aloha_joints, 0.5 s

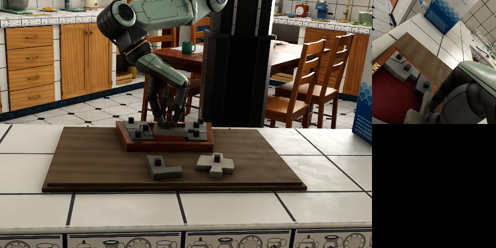R joints 50 43 43 33 -105 -129, 519 -368 993, 11 0 -99, 18 98 2, 1, tips 19 42 149, 21 70 151, 8 54 76, -13 52 68. Torso joints 843. Base. Camera 1538 -542 1325, -93 20 -31, 19 98 6
[0.875, 0.747, 0.744, 0.578, -1.839, -2.248, 0.01, 0.019, 0.042, 0.149, 0.021, 0.070, 0.151, 0.008, 0.054, 0.076, -0.013, 0.052, 0.068, 0.843, 0.000, 0.000, 0.000]

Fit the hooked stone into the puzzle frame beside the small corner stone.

[0.884, 0.793, 0.619, 0.580, -1.799, -2.300, 0.00, 0.020, 0.050, 0.146, 0.022, 0.062, 0.148, 0.008, 0.054, 0.076, -0.013, 0.052, 0.068, 0.843, 0.000, 0.000, 0.000]
